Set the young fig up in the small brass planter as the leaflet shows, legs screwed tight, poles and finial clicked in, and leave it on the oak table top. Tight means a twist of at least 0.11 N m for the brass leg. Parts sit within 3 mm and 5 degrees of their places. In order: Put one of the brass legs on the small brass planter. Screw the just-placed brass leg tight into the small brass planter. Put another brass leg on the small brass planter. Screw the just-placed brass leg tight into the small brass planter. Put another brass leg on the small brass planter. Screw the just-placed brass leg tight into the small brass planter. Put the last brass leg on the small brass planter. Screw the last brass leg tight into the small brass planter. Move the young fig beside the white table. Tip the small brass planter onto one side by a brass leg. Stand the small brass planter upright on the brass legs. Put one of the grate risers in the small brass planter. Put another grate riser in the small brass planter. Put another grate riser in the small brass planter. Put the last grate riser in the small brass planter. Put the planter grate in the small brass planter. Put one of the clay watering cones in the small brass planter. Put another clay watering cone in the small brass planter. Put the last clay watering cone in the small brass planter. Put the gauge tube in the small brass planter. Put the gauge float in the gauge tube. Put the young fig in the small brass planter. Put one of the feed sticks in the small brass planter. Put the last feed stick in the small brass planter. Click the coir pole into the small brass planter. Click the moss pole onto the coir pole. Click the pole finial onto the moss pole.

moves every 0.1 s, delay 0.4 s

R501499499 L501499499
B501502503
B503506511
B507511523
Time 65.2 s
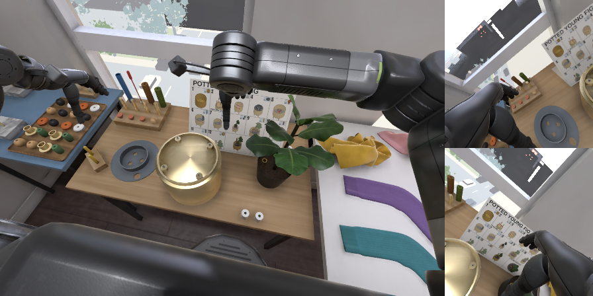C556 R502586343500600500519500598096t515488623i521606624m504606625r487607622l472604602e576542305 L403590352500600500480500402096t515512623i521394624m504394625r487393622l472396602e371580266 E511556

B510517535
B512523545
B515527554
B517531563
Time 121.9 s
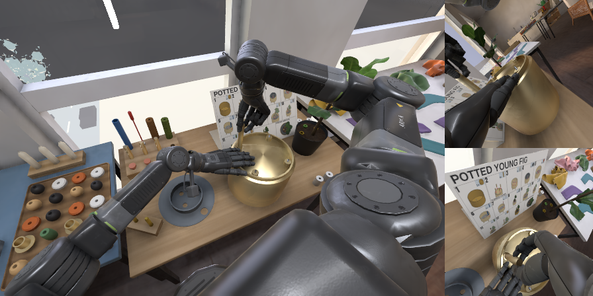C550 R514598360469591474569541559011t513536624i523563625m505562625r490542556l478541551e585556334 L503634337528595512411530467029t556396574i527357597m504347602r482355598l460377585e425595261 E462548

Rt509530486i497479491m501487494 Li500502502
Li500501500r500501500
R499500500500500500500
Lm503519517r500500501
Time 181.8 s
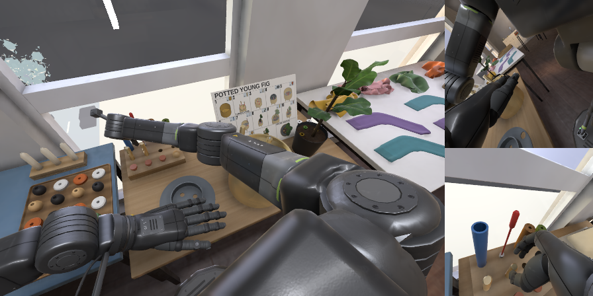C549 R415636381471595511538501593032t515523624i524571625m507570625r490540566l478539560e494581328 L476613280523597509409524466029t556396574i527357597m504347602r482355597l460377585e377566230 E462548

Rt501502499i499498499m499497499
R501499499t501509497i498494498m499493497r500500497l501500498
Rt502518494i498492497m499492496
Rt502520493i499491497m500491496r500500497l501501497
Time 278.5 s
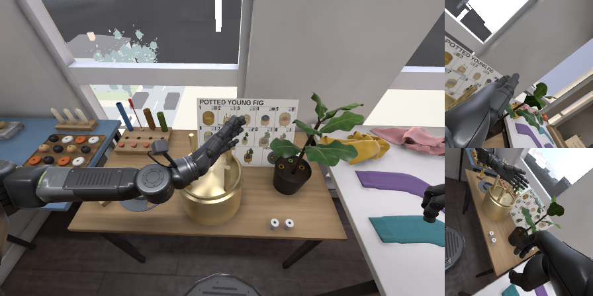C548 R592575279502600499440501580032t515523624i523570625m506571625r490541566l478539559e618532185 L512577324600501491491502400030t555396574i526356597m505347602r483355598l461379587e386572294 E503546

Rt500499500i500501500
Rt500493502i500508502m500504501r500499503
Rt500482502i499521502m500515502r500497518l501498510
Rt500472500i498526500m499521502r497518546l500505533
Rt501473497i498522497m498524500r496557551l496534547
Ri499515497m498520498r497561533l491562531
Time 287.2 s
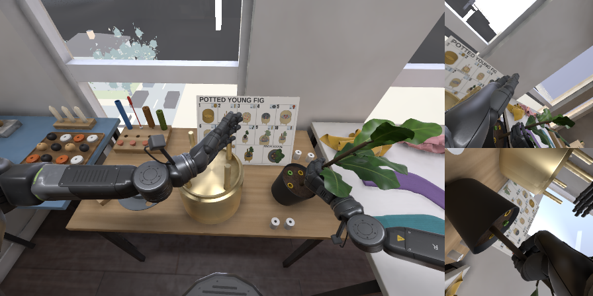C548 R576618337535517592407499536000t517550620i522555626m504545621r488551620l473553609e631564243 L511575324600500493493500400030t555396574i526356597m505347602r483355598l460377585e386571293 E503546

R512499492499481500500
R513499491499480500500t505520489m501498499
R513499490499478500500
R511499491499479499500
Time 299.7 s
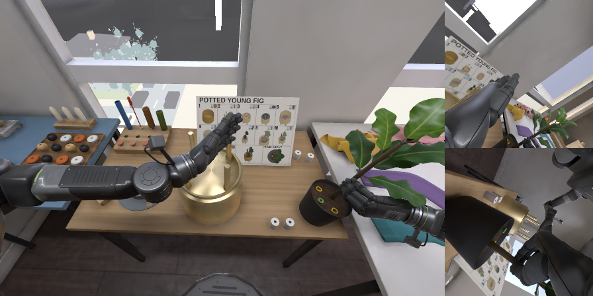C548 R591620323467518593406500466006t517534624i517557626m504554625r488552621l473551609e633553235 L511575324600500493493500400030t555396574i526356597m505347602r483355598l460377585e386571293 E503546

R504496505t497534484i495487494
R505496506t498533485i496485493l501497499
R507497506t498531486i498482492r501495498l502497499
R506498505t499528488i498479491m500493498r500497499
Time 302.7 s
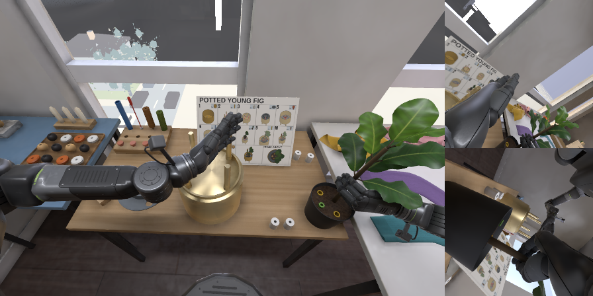C548 R589621328467517593406500466000t511547620i521549624m503552625r488544620l473551609e633554241 L511575324600500493493500400030t555396574i526356597m505347602r483355598l460377585e386571293 E503546

R499499497t502493501i499508501m500507500r500508500l500506500
R501499492t504483502i500511501m500512499r500515501l499513501
R504499485t505474503i501518501m501511499r500519502l499516501
R508499475t503481502i501516500m501513500r500519501l499515501
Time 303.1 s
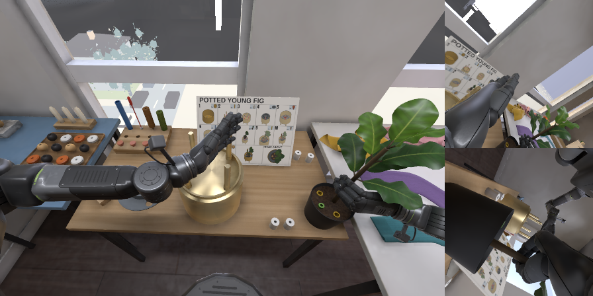C548 R588622327467517593406500466000t509545621i520551624m503555626r488547620l473554608e633554241 L511575324600500493493500400030t555396574i526356597m505347602r483355598l460377585e386571293 E503546

R510499470t501492501i501511500r500513500l500510500
R506497474499500500500
R499496482499499500500i501501500
R496495488499499499500
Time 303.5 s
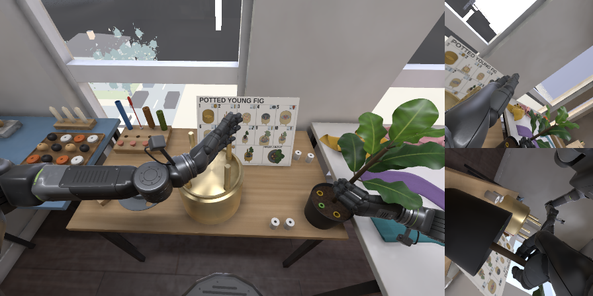C548 R589622323467517593406500466028t514523624i520567625m503567625r488565622l472569610e634553235 L511575324600500493493500400030t555396574i526356597m505347602r483355598l460377585e386571293 E503546

R496495489498499499500
R497495488e500492492 Le500501500
R494493488498499499500e500487495 Le501501500
R488489487497498499500e500482495 Le499500500
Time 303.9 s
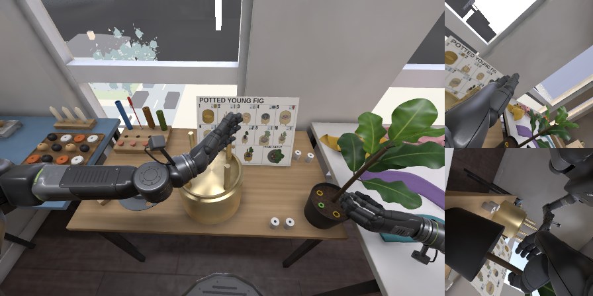C548 R591622313466518592406500466039t514520624i521574625m504574626r488574621l472576610e634552227 L511575324600500493493500400030t555396574i526356597m505347602r483355598l460377585e386571293 E503546

R484483488497498499500e499481492
R484482488497498499500e498480493
R485483489498498499500e498481494
R483484488e498480493
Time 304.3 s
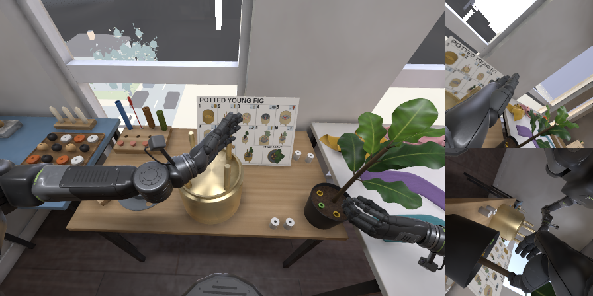C548 R589620309466521592406500465039t514520624i521574625m504574626r488574621l472576609e633548224 L511575324600500493493500400030t555396574i526356597m505347602r483355598l460377585e386571293 E503546

R475475485503502501500e496478487
R467470481507504503500
R470476483506503502500
R481486490
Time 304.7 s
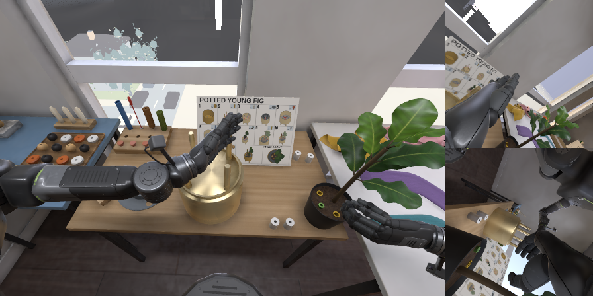C548 R583613303464525590407500463039t514520624i521574625m504574626r488574621l472576609e633539221 L511575324600500493493500400030t555396574i526356597m505347602r483355598l460377585e386571293 E503546

R491494497
hold
hold
hold
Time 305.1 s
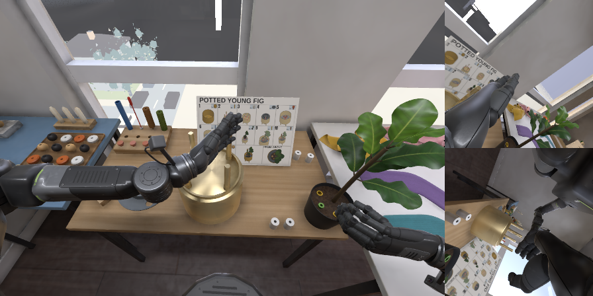C548 R573604297467518593406500466039t514520624i521574625m504574626r488574621l472576609e631533216 L511575324600500493493500400030t555396574i526356597m505347602r483355598l460377585e386571293 E503546

hold
hold
hold
R499500501
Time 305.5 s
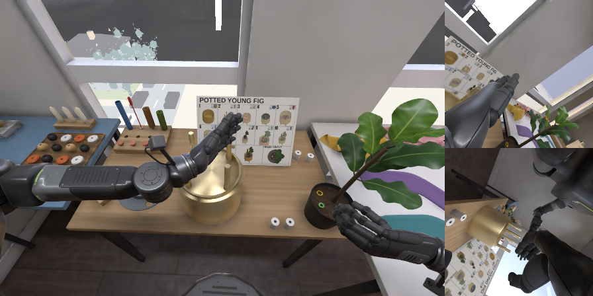C548 R571602297467518593406500466039t514520624i521574625m504574626r488574621l472576609e631533215 L511575324600500493493500400030t555396574i526356597m505347602r483355598l460377585e386571293 E503546

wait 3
B499505499
B495517495
R497498500500500500500 B491532491
B489544488
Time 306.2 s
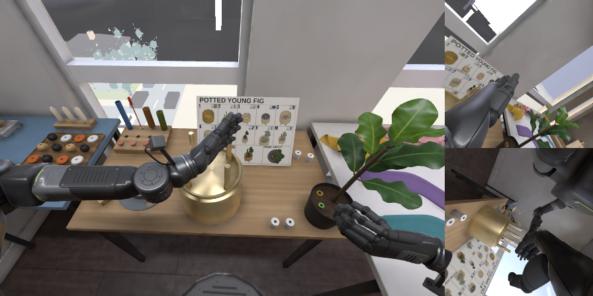C548 R571603297467518593406500466039t514520624i521574625m504574626r488574621l472576609e631533215 L511575324600500493493500400030t555396574i526356597m505347602r483355598l460377585e386571293 E503546

B487551487
L497499500500500500500 B487549487
B490540489
B494525493
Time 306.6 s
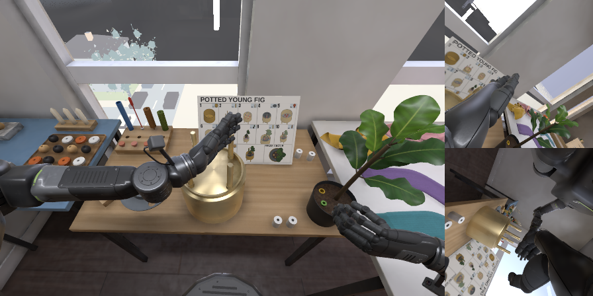C548 R569603296467518593406499466039t514520624i521574625m504574626r488574621l472576609e628533215 L510575324600500493493500400030t555396574i526356597m505347602r483355598l460377585e382571292 E503546

L508501503 B497510497
hold
hold
hold
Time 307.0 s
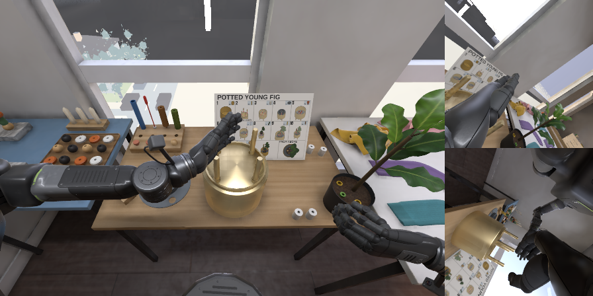C548 R572602297467518593406501466039t514520624i521574625m504574626r488574621l472576609e633533216 L512575325600499493493501400030t555396574i526356597m505347602r483355598l460377585e388571295 E503546

R496498500
hold
hold
hold
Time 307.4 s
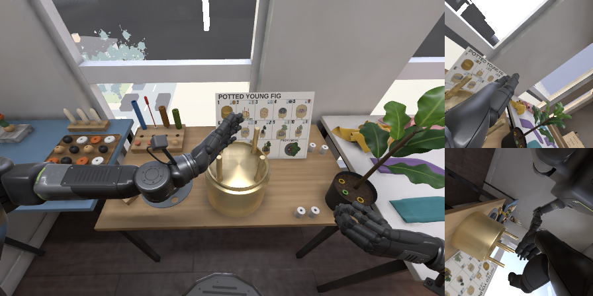C548 R571603297467518593406500466039t514520624i521574625m504574626r488574621l472576609e630533215 L512575324600500493493500400030t555396574i526356597m505347602r483355598l460377585e386571294 E503546

hold
hold
hold
hold
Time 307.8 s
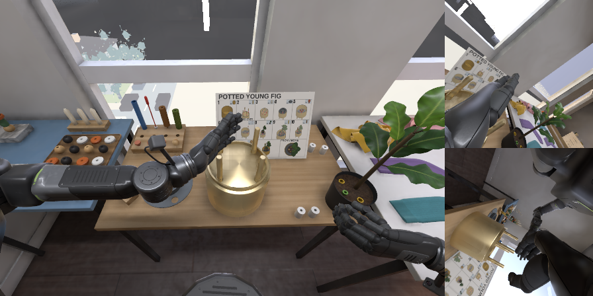C548 R571602297467518593406500466039t514520624i521574625m504574626r488574621l472576609e631533216 L511575324600500493493500400030t555396574i526356597m505347602r483355598l460377585e386571293 E503546

R499499503
R499500508500502499500
R499500512501503499500
R498500516501504499500e502505509
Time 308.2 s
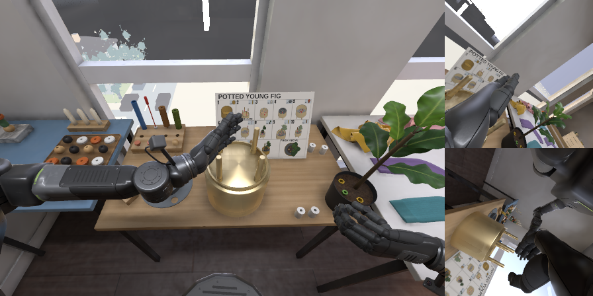C548 R571603297467518593406500466039t514520624i521574625m504574626r488574621l472576609e631533216 L511575324600500493493500400030t555396574i526356597m505347602r483355598l460377585e386571293 E503546

R498501521500505499500e503506512
R497502524500506498500e503509513
R496502526500506498500e503512514
R496503528499507499500e503514515
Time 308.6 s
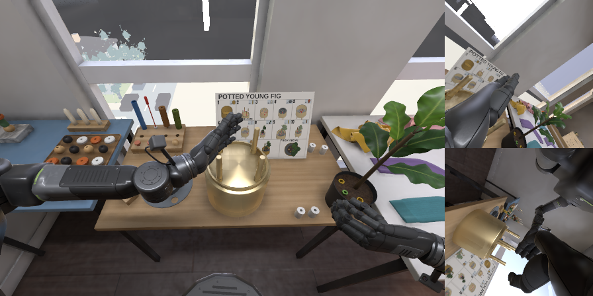C548 R571603300469517594405501469039t514520624i521574625m504574626r488574621l472576609e631534216 L511575324600500493493500400030t555396574i526356597m505347602r483355598l460377585e386571293 E503546

R495503529498508499500e503515514
R494504529497509499500e502519514
R493505528496509500500e501522513
R493506527494509501500e502524511
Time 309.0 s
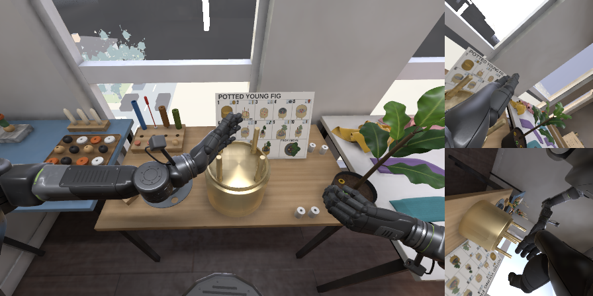C548 R570604312479518596402503478039t514520624i521574625m504574626r488574621l472576609e633539223 L511575324600500493493500400030t555396574i526356597m505347602r483355598l460377585e386571293 E503546

R493507524492509502500
R492508521491508503500
R491508517489507504500e498529505
R490508512488506505500e497532500
